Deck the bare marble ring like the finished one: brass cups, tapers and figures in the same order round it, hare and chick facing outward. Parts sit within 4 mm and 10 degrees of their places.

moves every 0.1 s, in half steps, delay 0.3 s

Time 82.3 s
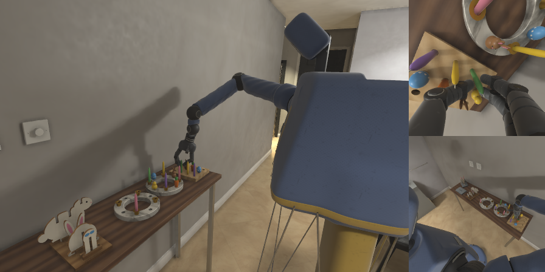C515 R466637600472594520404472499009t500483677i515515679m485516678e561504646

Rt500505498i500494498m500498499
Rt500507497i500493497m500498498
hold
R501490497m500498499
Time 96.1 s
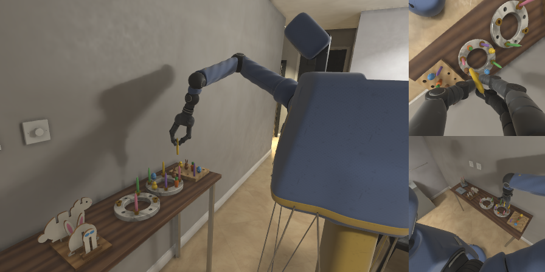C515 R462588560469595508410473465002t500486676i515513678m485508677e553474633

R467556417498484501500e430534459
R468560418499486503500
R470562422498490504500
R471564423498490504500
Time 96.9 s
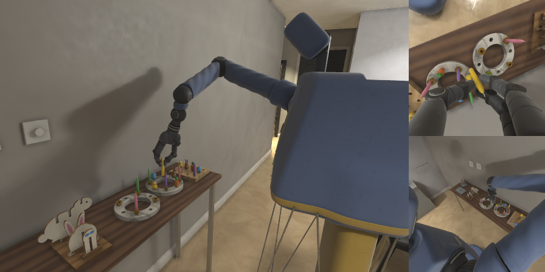C515 R447607524468595500422473444002t500486676i515513678m485508677e522484612

R492538477
R500528493498498501500
R501514497
hold
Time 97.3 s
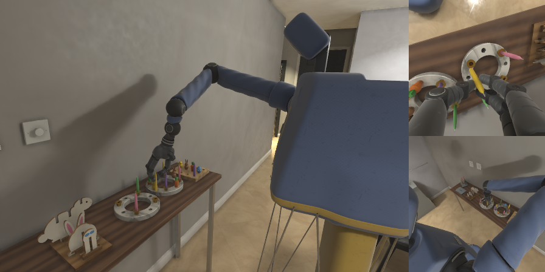C515 R441620510467594496427471439002t500486676i515513678m485508677e512493603

hold
hold
R501504497
R501512497499500498500
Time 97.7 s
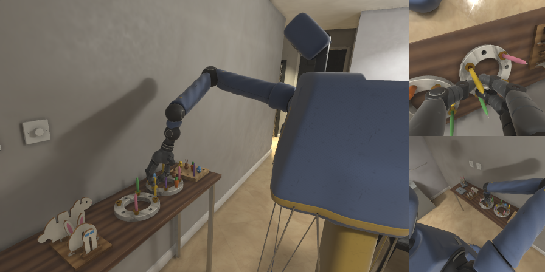C515 R441625510466594494427470438002t500486676i515513678m485508677e511497603

R501514497
R501512497
R502512496
R502510496e497506499
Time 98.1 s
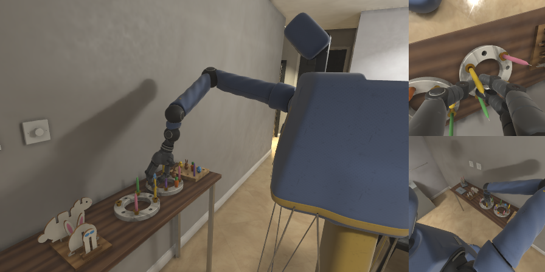C515 R441627510467594494427470438002t500486676i515513678m485508677e510499603

hold
R501500497
hold
hold
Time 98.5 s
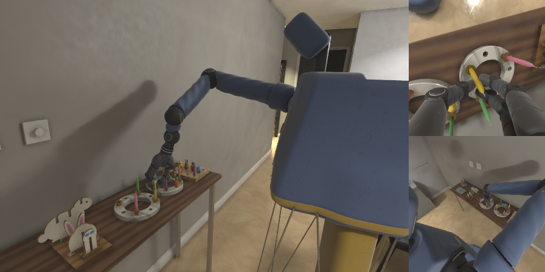C515 R441630510467594494427470438002t500486676i515513678m485508677e510500603

R502502499
R503508498
R502512496
R501510497
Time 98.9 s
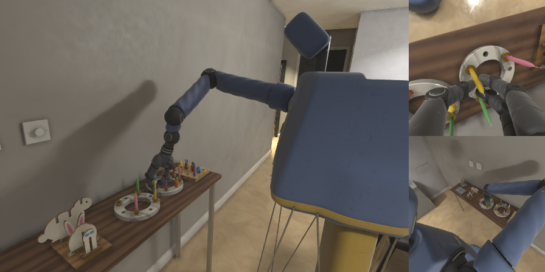C515 R441630510467594494427470438002t500486676i515513678m485508677e510500603

R501506497
hold
hold
hold
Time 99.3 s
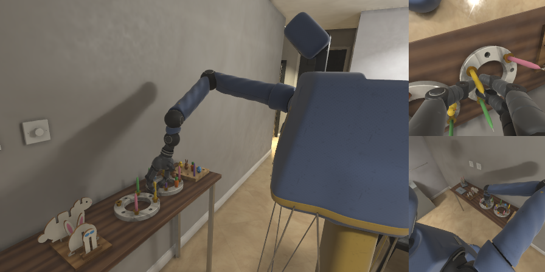C515 R441633510467594494427471438002t500486676i515513678m485508677e509502603

hold
Rt500504499
Rt500502500i500497499
Rt500499500i500501500
Rt500498500i500502500m500502500
Rt500497499i500503500m500504500
Rt500496500i500504500m500505500
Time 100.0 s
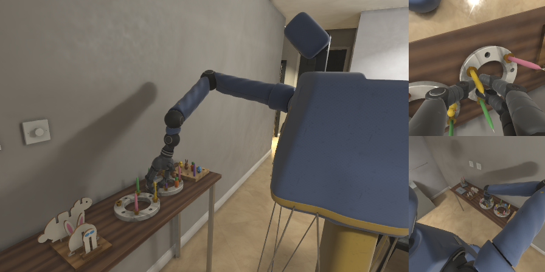C515 R441633510467594494427470438002t500486677i515513679m485508677e509503603

Rt500494500i500506500m500509501
Rm500509501
Ri500503499m500507501
hold
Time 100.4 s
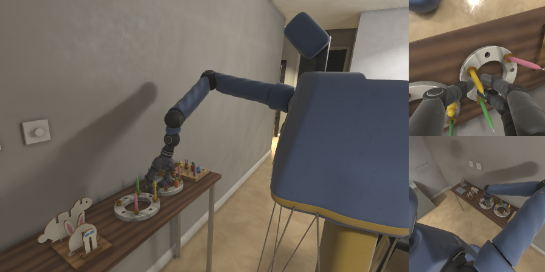C515 R441633510467594494427470438010t500482676i515517679m485512677e509503603

hold
R501484497m500501500
R501468497
R502446499e511466502
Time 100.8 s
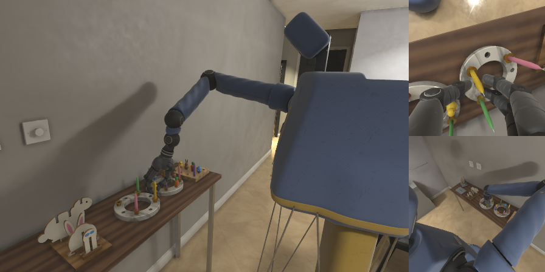C515 R441633510467594494427470438019t500478676i515521678m485519678e509503603

R504430499e516456506
R510426512e525456517
R521432532502504499500e536458529
R536448555503508498500e545466540
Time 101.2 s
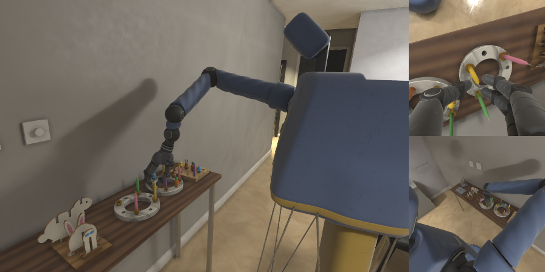C515 R441624510467594494427470438020t500478676i515521678m485520678e510498603

R545466573503512498500e553472549
R551478581503514498500
R552484583505514497500
R552490583505516497500e558498555
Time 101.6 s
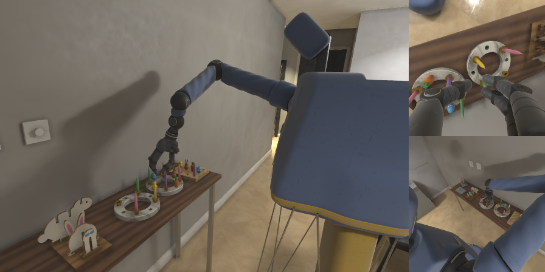C515 R447611519467594496425471441020t500478676i515521678m485520678e518488609

R552496583503516498500e562498555
R552500583502518499500e568502556
R555504584502518499500e569508555
R555508584502518499500e572512556
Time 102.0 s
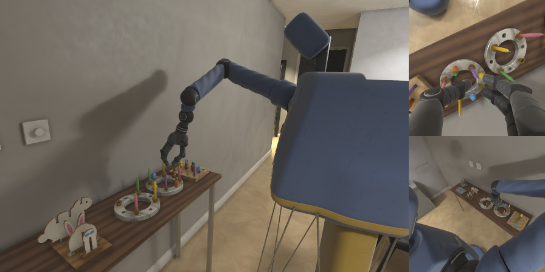C515 R458609539468595502418474450020t500478676i515521678m485520678e532485621

R552512583502516499500e574518554
R551514581502514499500e579522556
R552516583503512501500e584528555
R551518581501510502500e590532553
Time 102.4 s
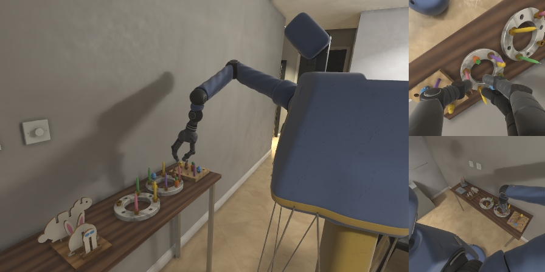C515 R470611558469595507412474461020t500478676i515521678m485520678e548485634

R551522579501510502500e593534551
R544522567501510502500e578534539
R533522550502510503500e559530528
R521522529
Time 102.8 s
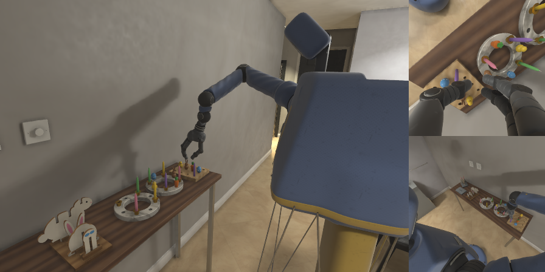C515 R481615578469595510409473469020t500478676i515521678m485520678e566491646

R508522509
R502516499
hold
hold
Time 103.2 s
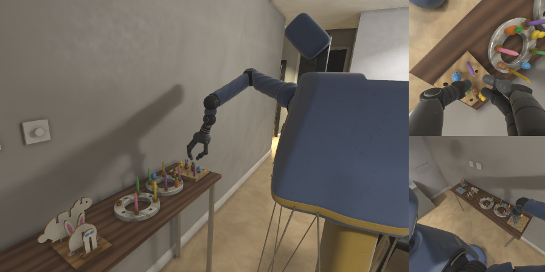C515 R488621588468594512408472474020t500478676i515521678m485520678e579497652

hold
hold
R501516497
R501536497
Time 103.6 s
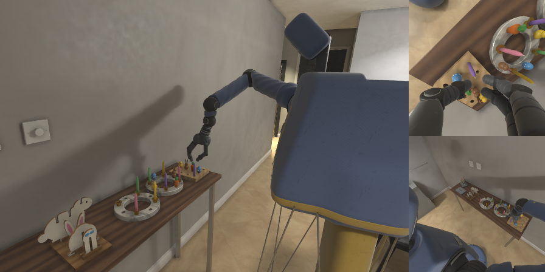C515 R488622588468594512408472474020t500478676i515521678m485520678e579498652

R501546497
R502548496
R502540496e504550509
R502528496e512546511
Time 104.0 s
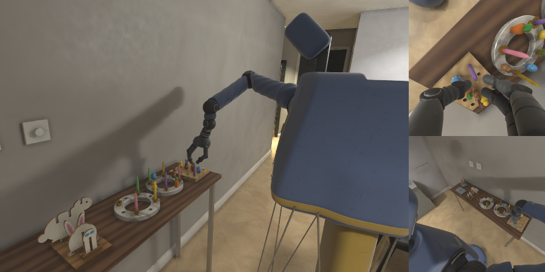C515 R487628588468594512408472474020t500478676i515521678m485520678e578501653

R503512498e509526506
Re510512505
hold
R501498497
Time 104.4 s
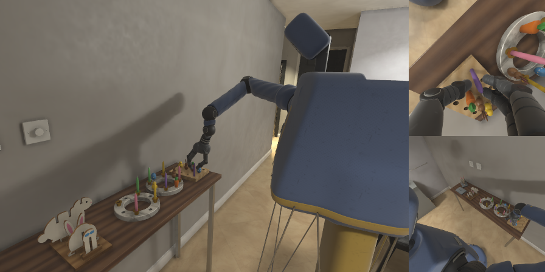C515 R488637588468594512408472474020t500478676i515521678m485520678e577509653

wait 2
Rt500504500i500496500m500496500
hold
Rt500504500i500496500
Rt500504500i500496500m500496500
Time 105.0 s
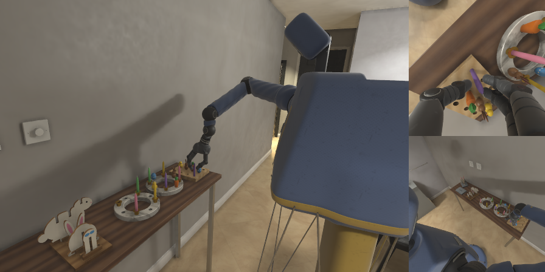C515 R488637588468594512408472474020t500478676i515521678m485520678e577510654

Rt500504500i500496500m500496500
Rt500504500i500496500m500496500
Rt500504500i500496500m500496500
Rt500499500i500501500m500496500
Ri500501500m500496500
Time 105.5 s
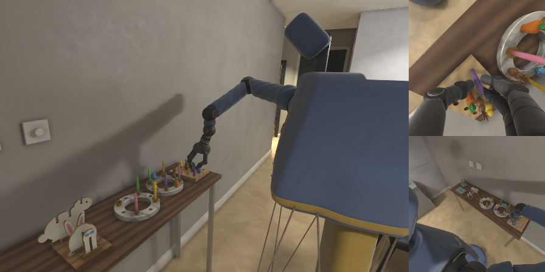C515 R488637588468594512408472474008t500484676i515515678m485515678e577510654

Rm500496500
Rt500502500i500498500m500500499
Rt500506498i500495498m500499499
R501490497
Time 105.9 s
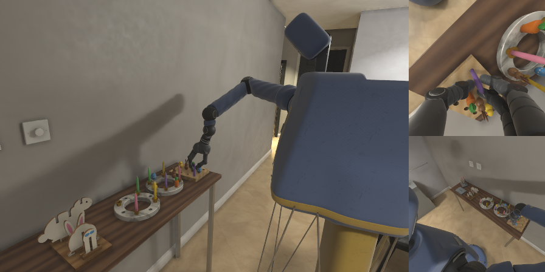C515 R488637588468594512408472474006t500484677i515515678m485510678e577510654

R501478497
R501462497i500496499m500499500
R501448497
R497432492e511464498
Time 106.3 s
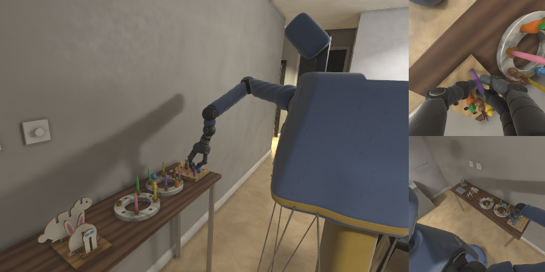C515 R488636588468594512408472474002t500486676i515514678m485509677e577510654

R491414487e506450494
R478408474501498497500e490446488
R462414460501494497500e465448475
R449422447501492497500
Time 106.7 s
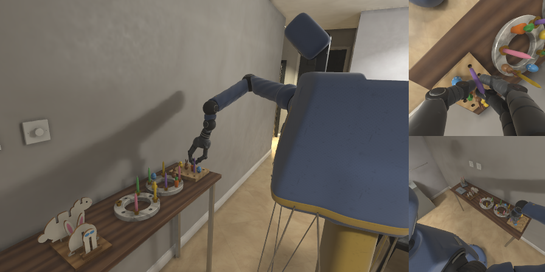C515 R487625588468594512408472474002t500487676i515514678m485508677e579504654

R441430438501492497500
R437438436501492497500
R435444433501490497500e433462456
R433452431499488498500e433466453
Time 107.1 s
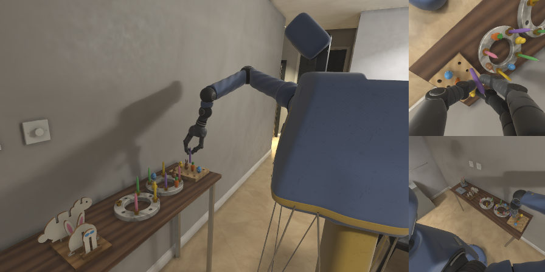C515 R480607580468594511409473470002t500487676i515514678m485508677e572492648

R431460428500488500500e433474453
R430472426501486502500e434484455
R426482424499484503500e433496453
R426494424499484503500e432502451
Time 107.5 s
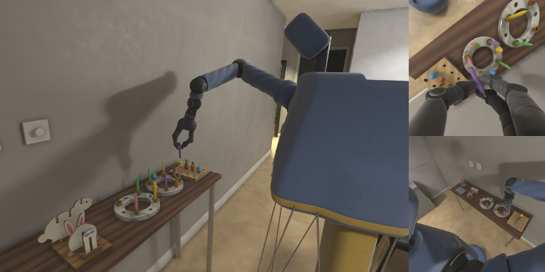C515 R465595565470595508411475463002t500487676i515514678m485508677e556482637

R427506426499484503500e431510450
R429516425499484503500e431520449
R430524426502484503500e432524447
R431530428501486504500e433530446
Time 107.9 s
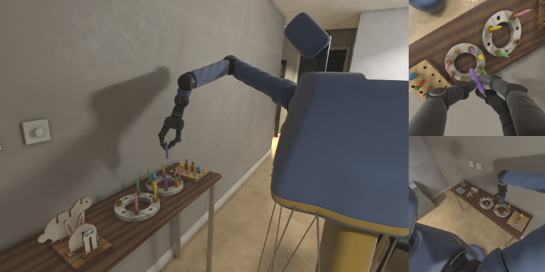C515 R448591549469595505415475453002t500487676i515514678m485508677e539479625

R431536428499488503500e436534446
R433540431499488503500e438536445
R433544431499490503500e439542444
R435544433499492503500e443542442
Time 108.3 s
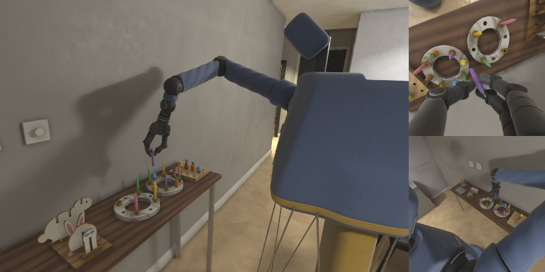C515 R432597533467595502422474443002t500487676i515514678m485508677e523483612

R436548432499492503500e446544440
R435548433499492503500e448548439
R436550435499492503500e451552439
R444546443498492504500e459544445
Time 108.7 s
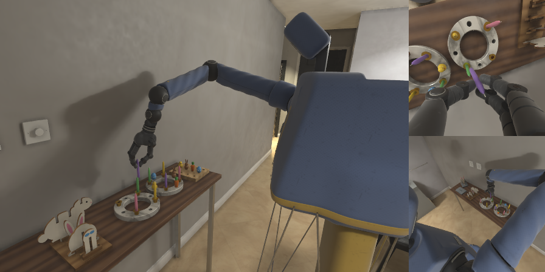C515 R416607518467594499426474438002t500487676i515514678m485508677e509490598

R457540456498492501500
R474534471498492501500
R490528488499496503500
R499520496
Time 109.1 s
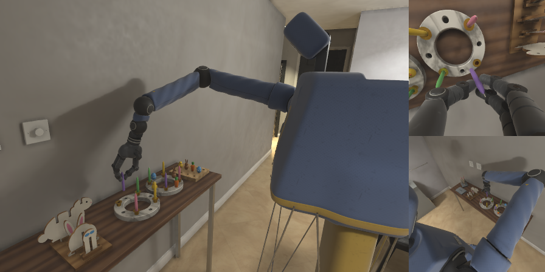C515 R402618503467594496431473433002t500487676i515514678m485508677e498499583

hold
hold
hold
R503506498497500502500
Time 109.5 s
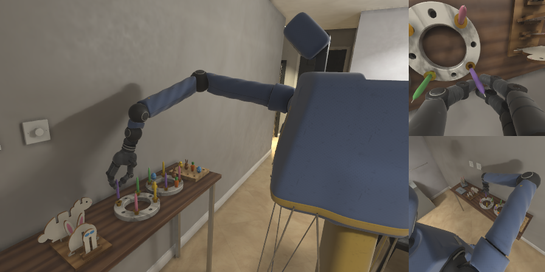C515 R398624500467594495433472431002t500487676i515514678m485508677e495504579

R506512498495500503500
R504514499497500502500
R502510499
R502510499
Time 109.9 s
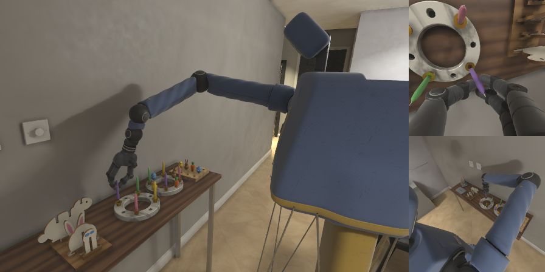C515 R399625500466594494433471431002t500487676i515514678m485508677e496505581

R501510497
hold
R503500498
hold
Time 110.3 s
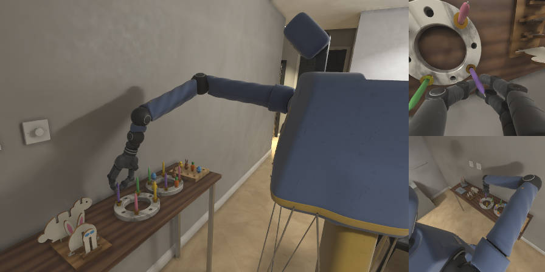C515 R399628500465593492433469432002t500487676i515514678m485508677e496508582

hold
R501504497
R501510497
R501512497t500503499i500495498e498508497
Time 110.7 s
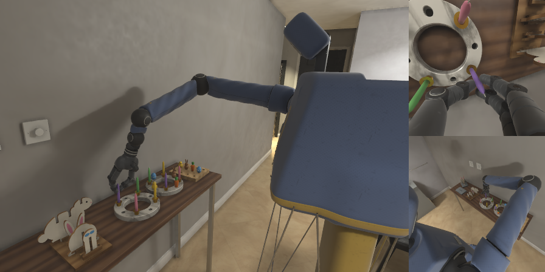C515 R399629500465593492433469432002t500487676i515514678m485508677e496508582

R502510499
hold
hold
hold
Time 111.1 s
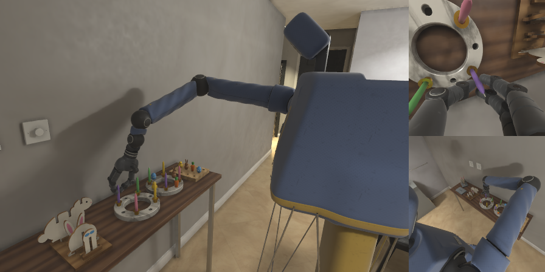C515 R399632500465593492433469432002t500487676i515514678m485508677e496509582

Rt500502500i500498499
Rt500501500i500499500
Rt500498500i500502500m500502500
Rt500497500i500503500m500503500
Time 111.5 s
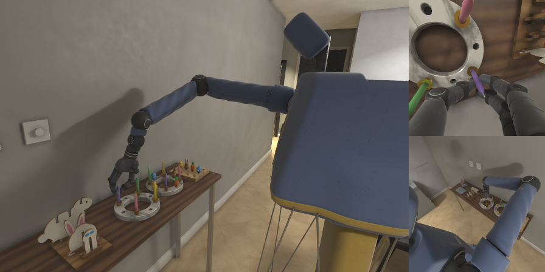C515 R399632500465593492433469432002t500486676i515514678m485508677e496510582

R502498496t500496500i500504500m500505500
Rt500492500i500508500m500511501
Rt500492500m500513501
Rt500493500
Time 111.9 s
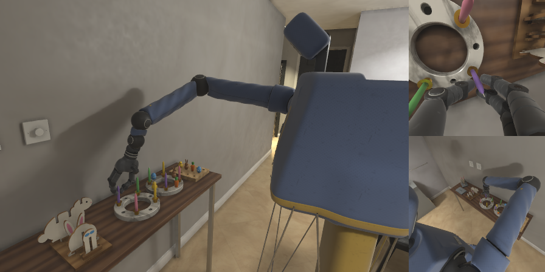C515 R399632500465593492433469432006t500484676i515516678m485510677e496510582

hold
hold
R501488497m500501500
R501470497m500501500
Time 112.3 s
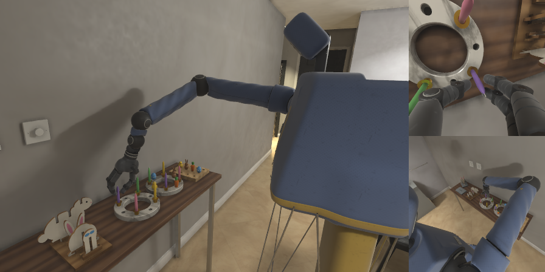C515 R399632500465593492433469432024t500476677i515523678m485522678e496510582

R502452499
R506442501e509466506
R518440517
R535442539504498499500
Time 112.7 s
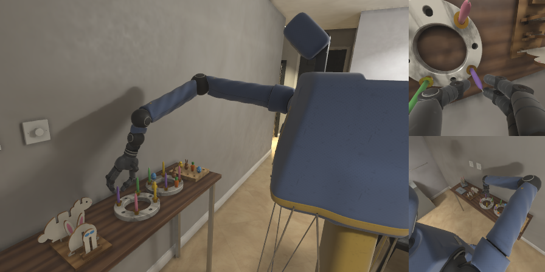C515 R399628500465593492433469432026t500475677i515524678m485523678e496508582

R551450560506498498500
R561458575509500499500e544464560
R566468579509498499500e547462558
R568476578511498498500e548466555
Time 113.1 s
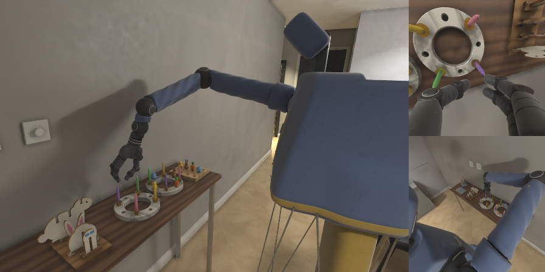C515 R405616506465593494434470431027t500475677i515524678m485524678e500499588

R569482579511498495500e548474555
R567484580509498496500e552480557
R568488582509496496500e557484561
R571492583507496496500e562488562
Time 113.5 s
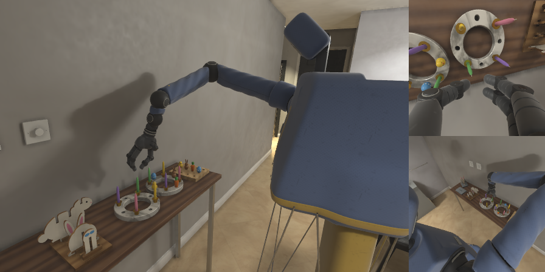C515 R419610524465594500435475428027t500475677i515524678m485524678e511490601

R571492583505498497500e564494561
R570496581507498496500e567496562
R567498580507496496500e567500559
R567500580507496496500e573502560
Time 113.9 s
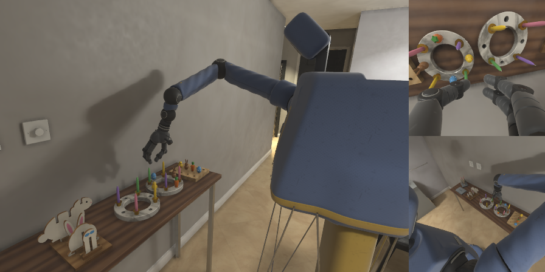C515 R434607543466594504436480425027t500475677i515524678m485524678e525485615

R570504581505498497500e575504556
R570506581507498496500e578506557
R567510580507496496500e574514552
R566514579506496498500e579520551
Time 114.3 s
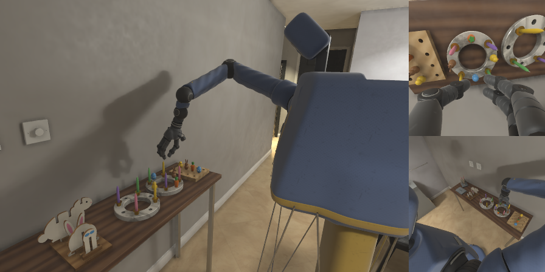C515 R452608565468595507438485423027t500475677i515524678m485524678e546485632

R569520579504496499500e590524553
R568524578504498499500e591530551
R568528578504498499500e591536548
R564532575e594542546
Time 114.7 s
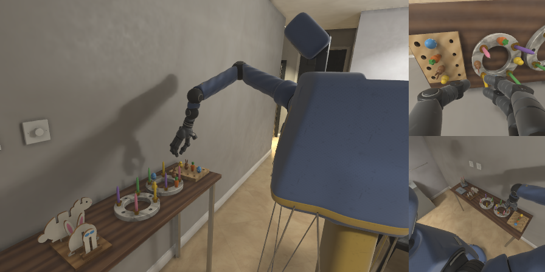C515 R465611581469595510440489421027t500475677i515524678m485524678e559487641

R558534567503498501500e592554542
R547532553503498501500e578566535
R532530534503498501500
R514528515
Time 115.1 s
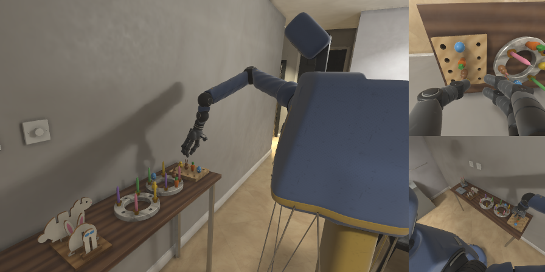C515 R479618599469594511442490419027t500475677i515524678m485524678e580494652

R503518501
R501508497
hold
hold
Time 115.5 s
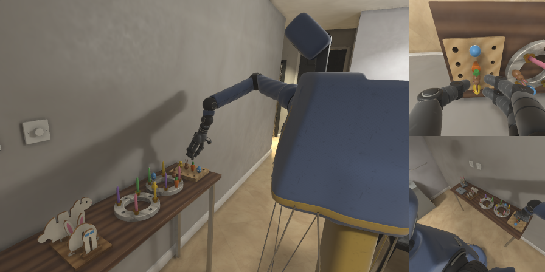C515 R485625606468594512443491418027t500475677i515524678m485524678e591504657

hold
R501518497
R499540496
R501554497
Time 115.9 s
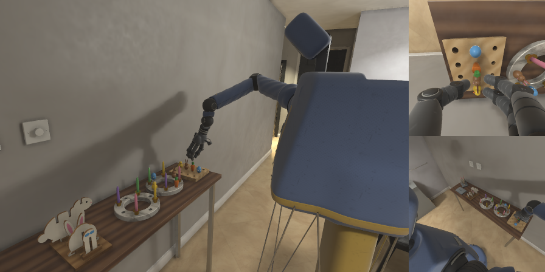C515 R485626606468594512443491419027t500475677i515524678m485524678e591504657

R501558497
R502548496e504552507
R502530496
R503514498
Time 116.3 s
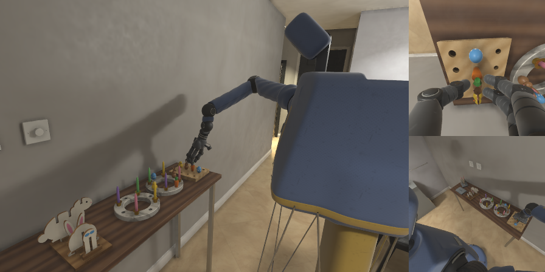C515 R485636606468594512443491419027t500475677i515524678m485524678e589509657

hold
hold
hold
Rt500504500i500496500m500496500
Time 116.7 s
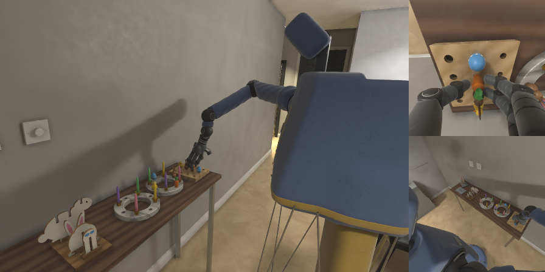C515 R485642606468594513443491419027t500475677i515524678m485524678e588516658

Rt500505500i500495500m500495500
Rt500505500i500495500
Rt500505500i500495500m500495500
Rt500499500i500498500m500501500
Rt500503499i500498499m500498499
